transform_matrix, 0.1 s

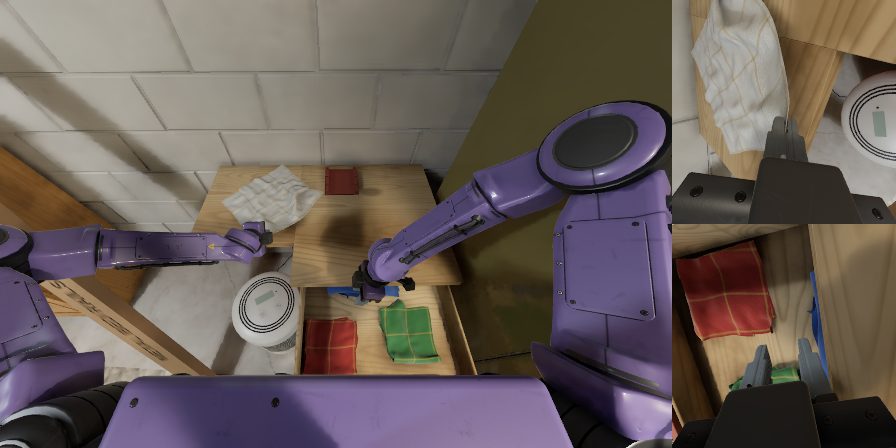R 333 -68 885, -6 23 -97, 100 0 -6, 32. L 525 232 916, 66 2 -75, -75 -3 -66, 2. Base. Head 0 54. Camera 123 0 1530, 58 0 -81, 0 -100 0
right matrix: 0.010 0.998 -0.058 0.333 0.974 0.004 0.228 -0.068 0.228 -0.058 -0.972 0.885; gripper: 0.032
left matrix: 0.036 -0.747 0.663 0.525 -0.999 -0.028 0.023 0.232 0.001 -0.664 -0.748 0.916; gripper: 0.002
base: 0.000 0.000 0.000
head: -0.001 0.949

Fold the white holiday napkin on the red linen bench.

right matrix: 0.009 0.998 -0.057 0.333 0.974 0.004 0.228 -0.068 0.227 -0.058 -0.972 0.885
left matrix: 0.027 -0.770 0.637 0.527 -1.000 -0.021 0.017 0.235 0.000 -0.637 -0.771 0.953; gripper: 0.000
head: -0.001 0.946
